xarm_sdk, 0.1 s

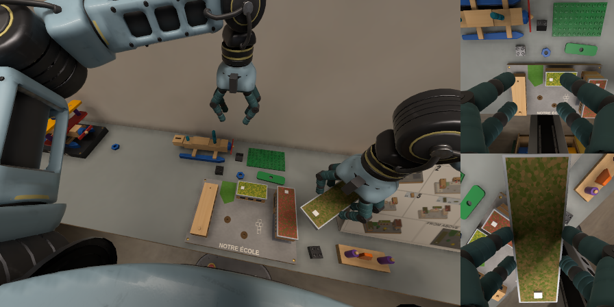R 307 -202 230, 0 -1 -100, -77 -64 1, 46, tips 18 -31 130, 19 32 131, -19 32 131, -19 -31 131. L 464 58 304, 0 0 -100, 0 -100 0, 45, tips 19 31 131, 19 -30 131, -19 -30 131, -19 30 131. Base. Camera 127 12 589, 58 10 -80, 17 -98 0
right.set_servo_cartesian([307.3, -202.1, 230.1, 179.6, -0.4, -50.5])
right.set_gripper_position(351)
right.move_thumb(18.4, -30.8, 130.2)
right.move_index(18.6, 31.6, 130.7)
right.move_middle(-18.6, 31.6, 130.8)
right.move_ring(-18.6, -30.7, 130.7)
left.set_servo_cartesian([463.6, 58.1, 304.5, -179.9, 0.0, -0.2])
left.set_gripper_position(342)
left.move_thumb(18.6, 30.7, 131.2)
left.move_index(18.6, -30.5, 131.3)
left.move_middle(-18.6, -30.5, 131.3)
left.move_ring(-18.6, 30.0, 131.3)
base.move(0.0, 0.0, 0.0)

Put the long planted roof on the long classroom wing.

right.set_servo_cartesian([289.0, -116.7, 229.7, 179.9, 0.1, -36.5])
right.set_gripper_position(238)
right.move_thumb(18.4, -5.7, 123.1)
right.move_index(17.6, -8.4, 113.7)
right.move_middle(-19.6, -8.4, 113.8)
right.move_ring(-19.6, 8.2, 113.8)
left.set_servo_cartesian([463.1, 58.3, 304.7, -179.9, 0.0, -0.2])
left.move_thumb(18.6, 31.0, 130.8)
left.move_index(18.6, -30.8, 131.4)
left.move_middle(-18.6, -30.7, 131.4)
left.move_ring(-18.6, 30.7, 131.3)
